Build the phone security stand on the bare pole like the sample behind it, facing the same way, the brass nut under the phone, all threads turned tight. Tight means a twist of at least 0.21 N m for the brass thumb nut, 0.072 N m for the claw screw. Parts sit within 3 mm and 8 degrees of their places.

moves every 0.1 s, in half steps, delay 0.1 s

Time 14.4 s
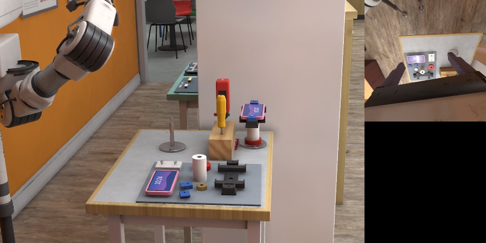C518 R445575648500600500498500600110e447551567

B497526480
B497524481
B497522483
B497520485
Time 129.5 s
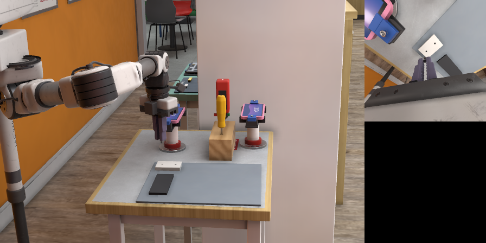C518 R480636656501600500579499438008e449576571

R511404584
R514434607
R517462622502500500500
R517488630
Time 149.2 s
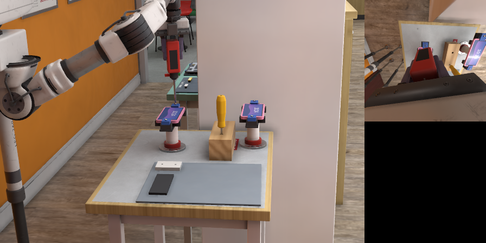C518 R491593720501600502599499512042e468556635

hold
R502514500
hold
R502516500
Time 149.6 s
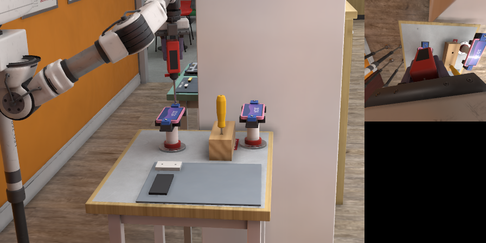C518 R491593720501600502599499512042e468556634

hold
hold
hold
hold
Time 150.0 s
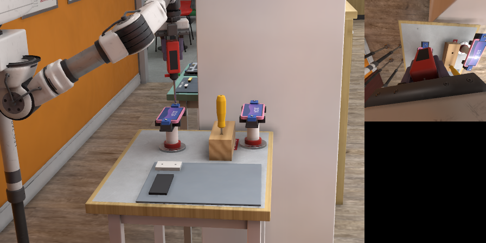C518 R491593720501600502599499513042e468556635

hold
hold
hold
R502516498
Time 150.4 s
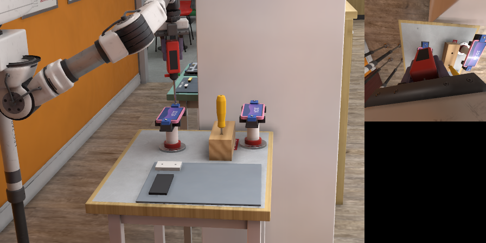C518 R491593720501600501599499514042e468556635

hold
hold
hold
R502500500
R502482500
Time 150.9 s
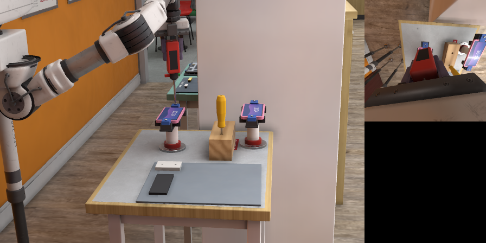C518 R491593720501600502599499513042e468556634

R504464499500504502500
R507448495500506500500
R535444481500510498500
R567450463501512496500
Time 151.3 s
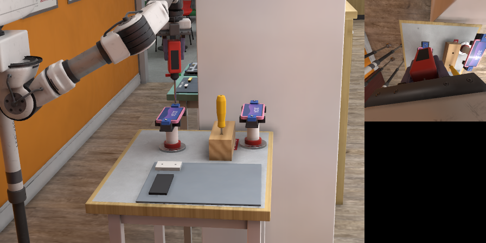C518 R493589720499600502599501511042e467554636

R595510455500514498500
R608542453498516500500
R606548453498516500500
R598546453500516500500
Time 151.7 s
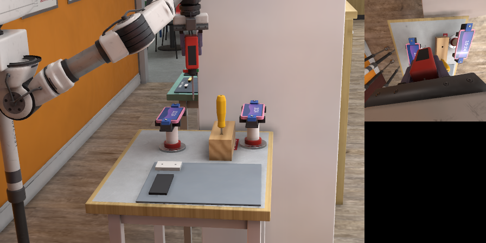C518 R512591710500600501600500500042e469558635

R589546457500516500500
R577546465498516500500
R550538478498512498500
R527528489500508498500
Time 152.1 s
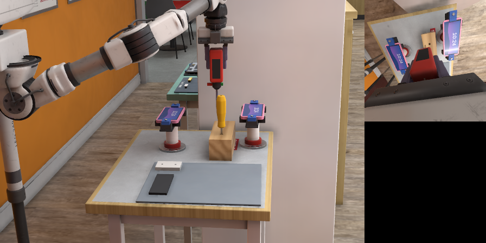C518 R529600702499600501599501489042e471564636

R509516494
R502504498500502500500
R500498502
hold
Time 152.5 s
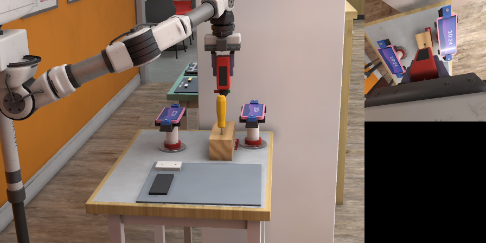C518 R531603701500600501599500486042e472565635

hold
hold
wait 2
R496510499
R496522501
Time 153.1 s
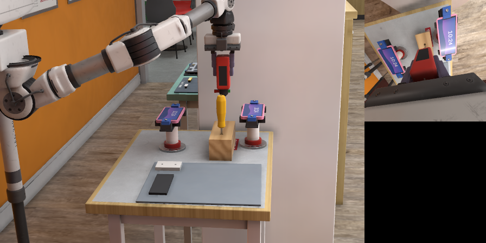C518 R531604701500600501599500486042e472565635

R498528502
R498530500
R498540500
R500552500
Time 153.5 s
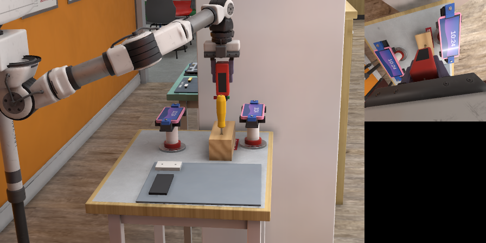C518 R530611701500600501599500486042e473568633

R502556500
R502548500
R500534500
R500522500
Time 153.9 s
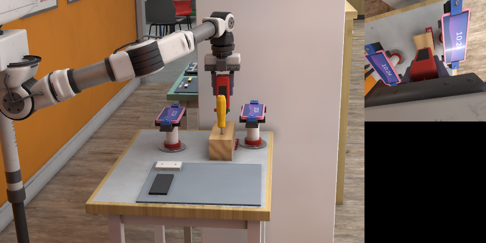C518 R530621701500600501599500486042e474573631

R500510500
hold
hold
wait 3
R500496500
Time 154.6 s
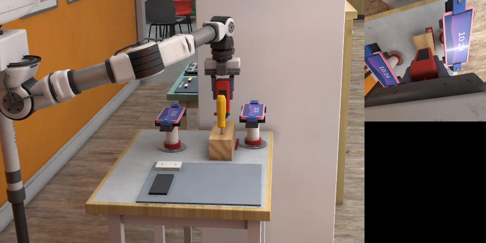C518 R530623701500600501599500486042e475573631

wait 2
R500496500500500498500
hold
R500498500500500500520
hold
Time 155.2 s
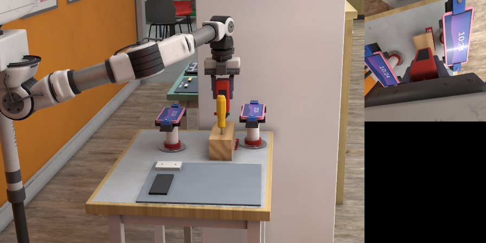C518 R530622701500600501599500486042e475573631

hold
hold
hold
hold
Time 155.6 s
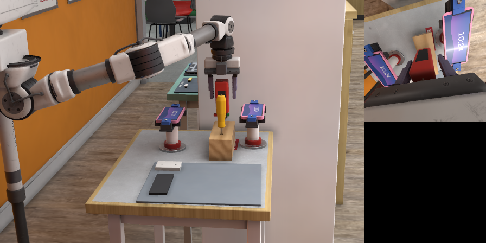C518 R530622701500600501599500486062e475573631

R500488500
R498466500
R498446500
R498436500
